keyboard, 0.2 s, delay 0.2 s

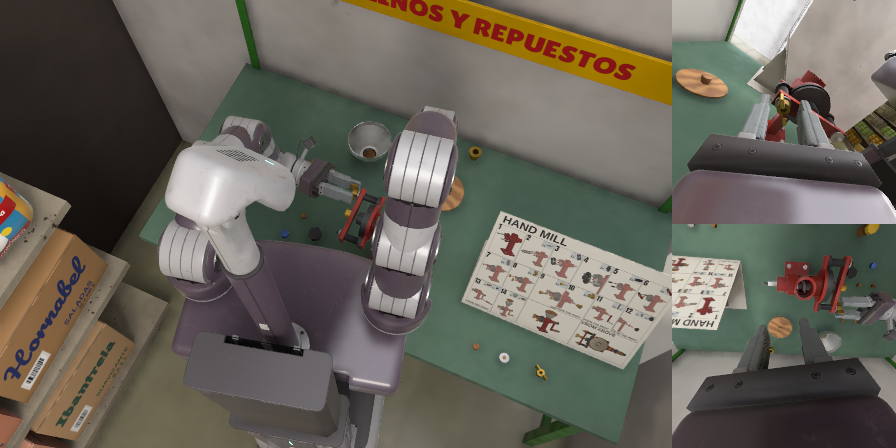R 136 1134 586, 0 100 0, -98 0 18, 43. L -16 1354 690, 91 -1 -41, -38 -42 -83, 40. Base. Camera 1515, -4 91 41, 100 4 0

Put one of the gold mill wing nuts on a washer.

L> a5 r10 w3 k3 j2
